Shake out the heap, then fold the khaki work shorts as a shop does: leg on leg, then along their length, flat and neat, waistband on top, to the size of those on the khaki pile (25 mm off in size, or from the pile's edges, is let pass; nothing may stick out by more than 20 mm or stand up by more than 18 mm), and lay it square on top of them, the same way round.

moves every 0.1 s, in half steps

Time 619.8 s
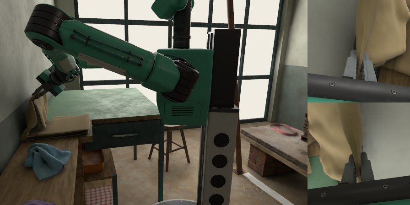C514 R351556547440559447440422482009e461528629 L365557499420559513561577518009e431489408

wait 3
R504498498 L506500498
R506502498500500502500 L508502499498500502500
R510506501 L510506499
R514508503 L512508501e497500512
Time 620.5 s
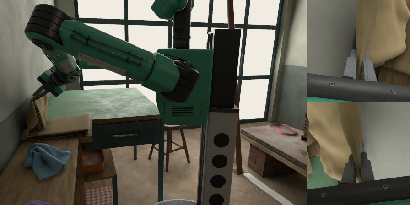C514 R352557547439559447440422482009e462528630 L366558499420559512560578517009e431489409

R516508503500500502500 L516510503500500502500
R516510501 L518510503
R518512501500500502500 L518514501498498502500
R520512501498500502500 L518512501
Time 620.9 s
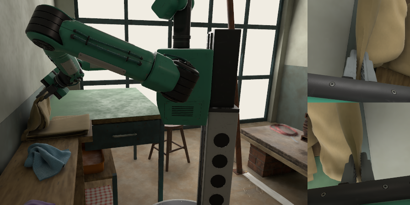C514 R354559548439558447441421482009e465529632 L369561500419558512559579517009e430489411

R522514503 L522514503500500504500
R524514506500500502500 L524514504
R526514504500500504500 L526516504
R528514506 L526516504498500502500
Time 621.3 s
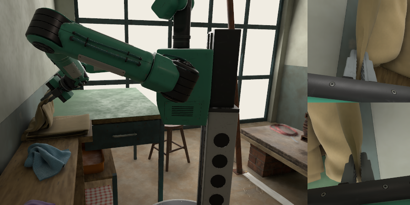C514 R359563549437556446443420483009e469531635 L373564501418557512558580517009e429491412

R530518506 L528516506
R530518506500500502500 L530518506500500502500
R530518504500498504500 L530518506500500504500
R530518504500498504500e517504511 L530520504
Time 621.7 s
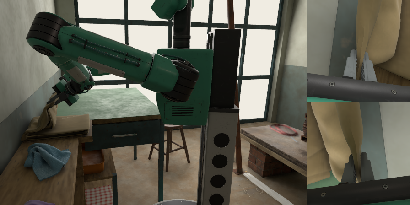C514 R365567551437555446444419483009e473533638 L379568503417555511556581516009e428493415

R532522506498500504500 L532522506500500504500
R534522506 L534524506500500504500e492512526
R536524508500500502500 L534524508498500504500
R536522508500500504500 L534522508498500504500
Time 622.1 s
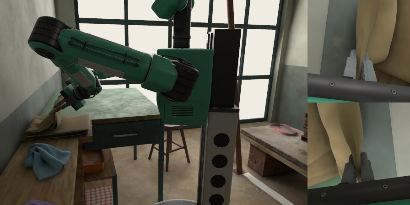C514 R371572553435553445446418484009e479534642 L386574504416553511554583515009e426496420

R534522506 L532522506
R532522504498500504500 L532522504500500504500
R530520504 L530522506
R530520506 L530522506500498504500
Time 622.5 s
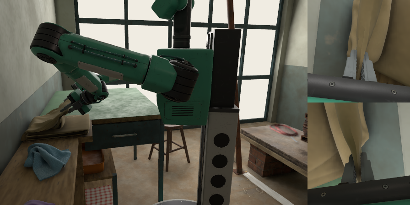C514 R377578555434551445448416485009e485537644 L392579506415551511552584515009e425500424

R528518506500500502500 L530520506
R530520504500498504500 L528518506498500502500
R528518506 L526518504498500502500
R526518504500500502500 L526518504500500504500
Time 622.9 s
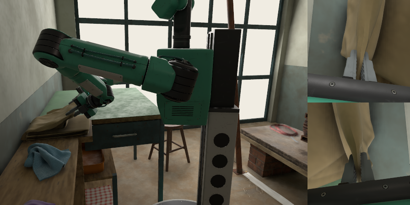C514 R383582556433550445449415485009e490538647 L397583508414550509551585515009e423503429

R524516504500500502500 L526518504e496514524
R524516504498500502500 L524516504500500502500
R526516504 L524516506
R526516504500500502500 L524518504500500502500
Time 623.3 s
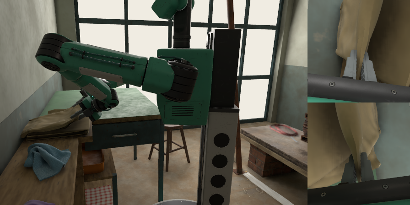C514 R388586558433549444450414486009e494540648 L402588509413549509550586515009e423507434

R524516504 L524516504
R522514501500500502500 L522514503500500502500
R518510501 L518512503
R512508501500500502500 L512508501498500502500
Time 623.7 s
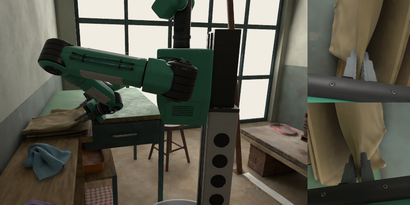C514 R392590559432548444451414486009e498542649 L406591510413548509549586514009e422510437

R506502500
hold
L502498498
hold
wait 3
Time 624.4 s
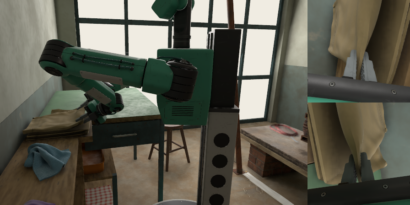C514 R392590559432548444452414486009e498542649 L407592511413548509548586514009e422511438

R504500498 L504498498
R508502499 L506500498502500502500
R510504499 L510504501
R512504501 L512506501
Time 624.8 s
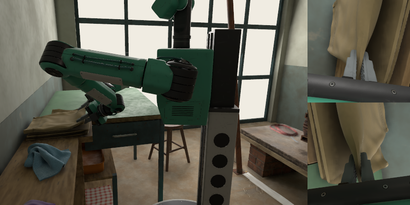C514 R393591559432548444452414486009e499542649 L408593511412547510548587514009e422512439

R514506501 L512508501
R516508501 L514508503
R514508501498500502500 L514508503
R514506501 L512506503
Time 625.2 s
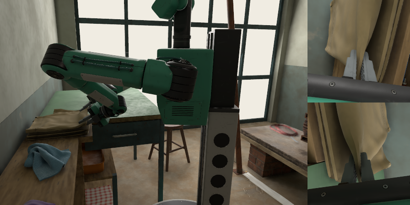C514 R395593560431546444453413487009e501543650 L410595512412547509548587514009e422514441

R512504501 L510504501
R510506499 L510504501502502500500
hold
hold
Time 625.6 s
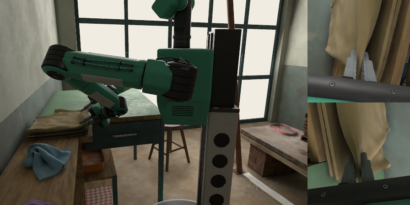C514 R396593560431546444453413487008e502544650 L411595512412546510547587514009e422515442

hold
R502500496502498496513 L502498498500500496513
R500496496502498496527 L500494498498500494527
R500494496502500496500 L500496496
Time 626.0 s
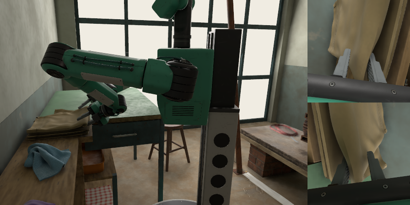C514 R395591560431546444454413486032e501542650 L409593512412546510547587514032e422513441

R502502498502500494518 L502500498500502494519
R500496496 L498494496
R502502498500500494510 L502500498500500494511
R504500498 L504498498
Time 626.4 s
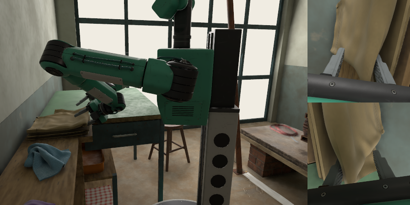C514 R394589559431546443453413486054e500541650 L408590511412546510547587514053e422511439

R508504501 L508502499
R512504501 L512502501
R516504501 L516504501
R516506501 L516504501
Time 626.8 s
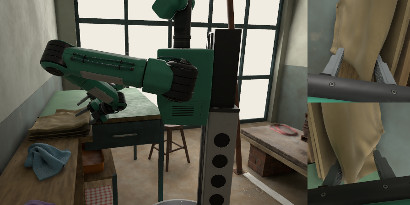C514 R396589560432546444453413486054e501541650 L410590512412547510548587514054e422511440

R516506503 L518504503e501500510
R520506503 L520504503
R522506503 L522504503
R522506503 L522504503
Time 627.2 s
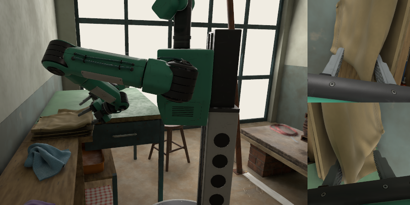C514 R399589561432546443453413486054e504540651 L413590512412547510548587514054e423511442

R522506503 L524506504
R524506504 L524504504
R526506504 L526504506
R528504506 L528504506
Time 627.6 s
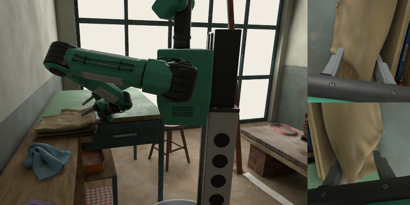C514 R403589562432546444453413486054e508539652 L417590514412547509548587514054e423512445

R528504506 L530502506
R528504506 L528502506
R526502504 L526502504
R522502503 L522502503
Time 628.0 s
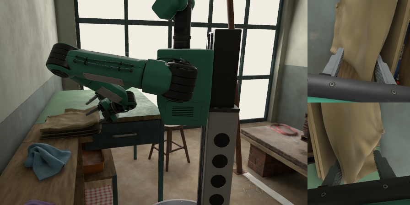C514 R407589563432547444452413486055e512538653 L422590515412547510548586514055e423513448

R516502501 L516502501
hold
hold
L504502498
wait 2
R502504498
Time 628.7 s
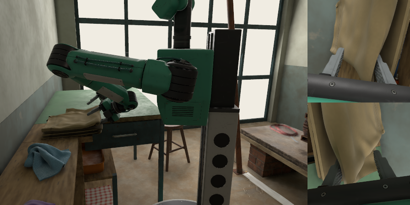C514 R409589564432547444452413486055e514537654 L423590515412547510548586514055e423514449

R502504498502502498500 L504504498
R502506498 L504506498500502498500
hold
R500506498 L502506498
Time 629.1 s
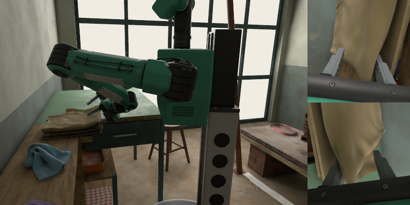C514 R409589564432547445452414485055e514538653 L423590515412547510548587514054e423514449

R496506498 L498506496
R490506495 L494504496
R484506495 L488504493
R478506493 L481506491
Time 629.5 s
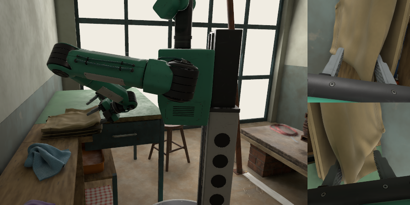C514 R407589563432548444451414485055e512538653 L422590515413548511549586514055e423513448

R476506492 L477506490
R478506493 L477504490
R478506493 L475504490
R478506493 L475504490
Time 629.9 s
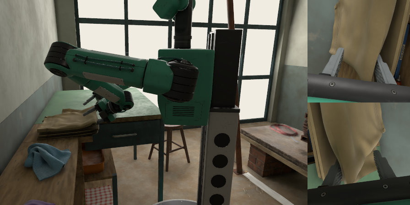C514 R403589562432548444451414485055e508539652 L418590514413548511549586514055e423512444

R478506493 L477506490
R480506493 L479506491
R478506493 L479504491
R478506493 L477504490
